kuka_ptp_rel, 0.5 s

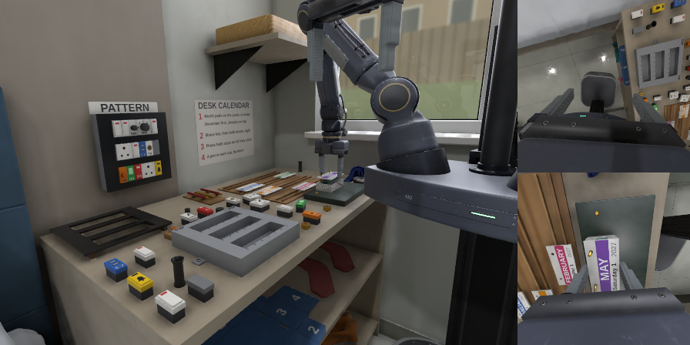R joints 56 23 -55 130 59 29 4, 0 -473 858, 0 0 -100, -32 95 0, 57. L joints -42 36 -5 73 -13 84 41, 445 -35 1147, 0 0 -100, 0 -100 0, 110. Torso joints 552. Base. Camera 777 249 1093, -53 -82 -21, -84 54 -3

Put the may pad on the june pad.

R: PTP_REL {A1 3.32, A2 2.22, A3 3.75, A4 -0.28, A5 4.91, A6 -1.01, A7 -4.23}
R: GRIP(52.1)
